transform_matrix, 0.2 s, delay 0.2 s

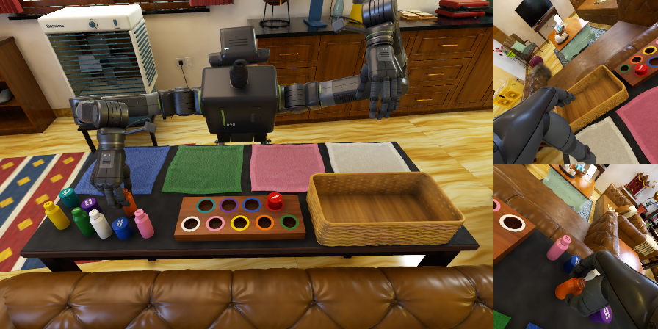R 593 -309 65, -1 0 -100, 100 -1 -1, 25, tips 14 25 124, 24 65 126, 6 66 125, -10 40 58, -22 41 52. L 457 341 259, 0 0 -100, -100 1 0, 96, tips 15 12 123, 21 -106 124, 4 -106 125, -13 -107 122, -28 -104 102. Base. Camera 1077 21 572, -77 0 -64, 1 100 -2
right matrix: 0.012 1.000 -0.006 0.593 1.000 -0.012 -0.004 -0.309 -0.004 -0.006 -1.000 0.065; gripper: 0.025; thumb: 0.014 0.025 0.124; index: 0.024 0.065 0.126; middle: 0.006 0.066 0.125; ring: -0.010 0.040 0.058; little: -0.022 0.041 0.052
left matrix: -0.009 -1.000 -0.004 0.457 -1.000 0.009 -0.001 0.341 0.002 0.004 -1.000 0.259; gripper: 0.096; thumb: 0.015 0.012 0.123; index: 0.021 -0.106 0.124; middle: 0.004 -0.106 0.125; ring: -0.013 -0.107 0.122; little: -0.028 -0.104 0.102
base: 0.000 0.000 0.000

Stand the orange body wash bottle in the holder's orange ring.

right matrix: 0.011 1.000 -0.005 0.594 1.000 -0.011 -0.004 -0.305 -0.004 -0.005 -1.000 0.106; gripper: 0.010; thumb: 0.016 0.038 0.121; index: 0.023 0.057 0.124; middle: 0.006 0.061 0.123; ring: -0.011 0.042 0.056; little: -0.021 0.041 0.051
left matrix: -0.009 -1.000 -0.004 0.457 -1.000 0.009 -0.002 0.341 0.002 0.004 -1.000 0.259
